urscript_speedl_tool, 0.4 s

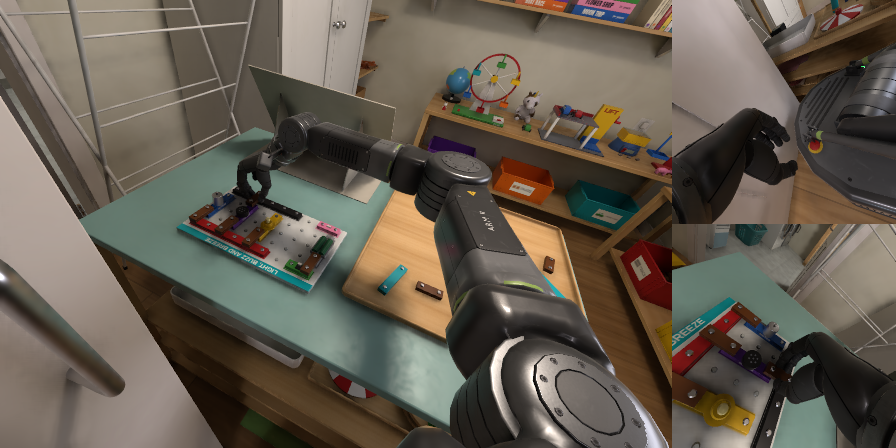R -141 441 566, -2 100 0, -92 -2 40, 15, tips 15 33 124, 24 63 125, 6 63 125, -10 43 56, -22 42 51. L -137 806 -316, 9 99 15, 21 13 -97, 31, tips 15 -23 124, 21 -70 126, 4 -70 125, -12 -71 122, -28 -73 109. Base. Head -45 34. Camera 1245, 9 66 74, 99 -14 0

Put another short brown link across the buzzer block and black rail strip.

speedl(in_tool([0.000, 0.000, 0.018, 0.00, 0.00, 0.00]), a=5) # right
rq_move(253) # right
set_thumb([0.000, 0.000, 0.000]) # right
set_index([0.000, 0.000, 0.000]) # right
set_middle([0.000, 0.000, 0.000]) # right
set_ring([0.000, 0.000, 0.000]) # right
set_little([0.000, 0.000, 0.000]) # right
speedl(in_tool([0.000, 0.000, 0.000, 0.00, 0.00, 0.00]), a=5) # left
rq_move(173) # left
set_thumb([0.000, 0.000, 0.000]) # left
set_index([0.000, 0.000, 0.000]) # left
set_middle([0.000, 0.000, 0.000]) # left
set_ring([0.000, 0.000, 0.000]) # left
set_little([0.000, 0.000, 0.000]) # left
set_base([0.000, 0.000, 0.000])
set_head([0.00, 0.00])
